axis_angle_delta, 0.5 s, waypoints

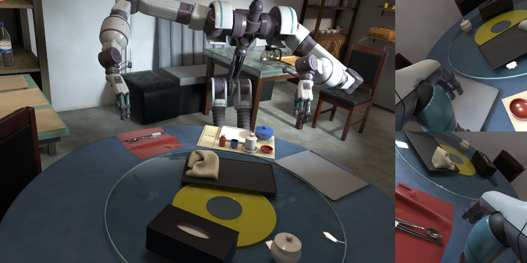R 440 -719 151, 0 0 -100, 96 28 -1, 119, tips 22 -14 152, 30 129 154, 6 130 154. L 622 99 206, 1 -1 -100, -98 20 -1, 77, tips 21 -9 153, 30 -106 155, 6 -106 155. Base. Camera 1983 -718 794, -88 22 -43, 20 98 9

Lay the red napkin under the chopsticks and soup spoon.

right position: 0.2 2.8 0.1; rotation: 0.01 -0.05 -1.00 0.6; thumb: 0.0 0.0 0.0; index: 0.0 0.0 0.0; middle: 0.0 0.0 0.0
left position: 0.0 0.0 0.0; gripper: 7.8; thumb: 0.0 0.0 0.0; index: 0.0 0.0 0.0; middle: 0.0 0.0 0.0
base: -1.2 -3.3 0.8
